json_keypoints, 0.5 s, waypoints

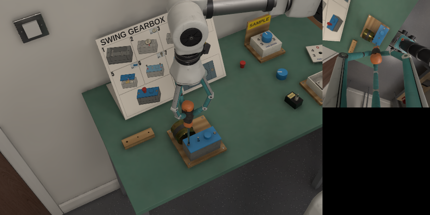R 475 94 249, -1 3 -100, -100 3 1, 25, tips 0 -22 198, 17 11 198, -13 5 198. Base. Camera -60 374 1055, 57 -22 -79, -44 -89 -7
{"arm": {"points": [476.5, 90.8, 369.2, 497.1, 93.7, 249.0, 452.5, 95.2, 249.6], "thumb": [0.0, -22.0, 198.4], "index": [16.9, 11.2, 198.3], "middle": [-12.9, 5.2, 197.7]}, "base": [0.0, 0.0, 0.000]}

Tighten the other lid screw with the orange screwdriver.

{"arm": {"points": [476.5, 88.4, 369.2, 476.6, 102.1, 249.1, 469.5, 73.6, 249.5], "thumb": [0.0, 6.0, 188.4], "index": [-12.1, -14.8, 182.3], "middle": [9.2, -9.8, 187.7]}, "base": [0.0, -0.6, 0.000]}
